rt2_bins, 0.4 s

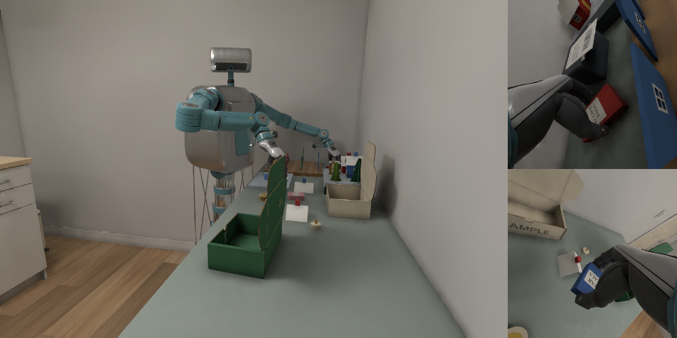R 431 -342 143, 0 0 -100, 83 -55 0, 66, tips 16 11 124, 20 93 127, 4 90 125. L 540 501 21, 16 18 -97, -76 65 0, 53, tips 15 -12 124, 22 -79 125, 4 -80 125. Base. Camera 783 -1336 412, -40 89 -23, 91 41 1

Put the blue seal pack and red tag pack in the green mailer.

0 128 128 128 128 128 128 119 128 128 128 128 128 128 128 128 128 125 124 184 128 128 119 154 128 128 128 128 128 128 128 128 128 128 128 128
